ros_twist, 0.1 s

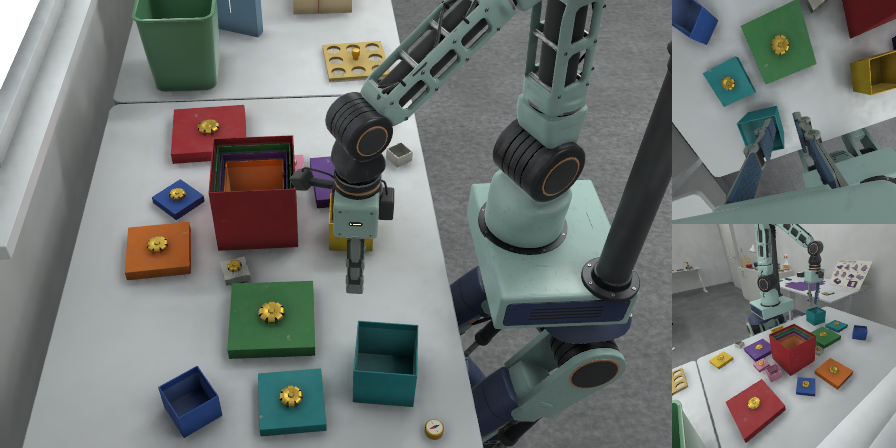R 326 136 982, 0 -1 -100, -11 -99 1, 34. Base. Camera 390 899 1857, -3 -70 -71, -100 5 0

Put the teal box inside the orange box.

twist: {linear: {x: -0.099, y: 0.171, z: -0.039}, angular: {x: 0.03, y: -0.08, z: -0.10}}
gripper: {position: 0.034}
cmd_vel: {linear: {x: 0.000, y: 0.000}, angular: {z: 0.00}}
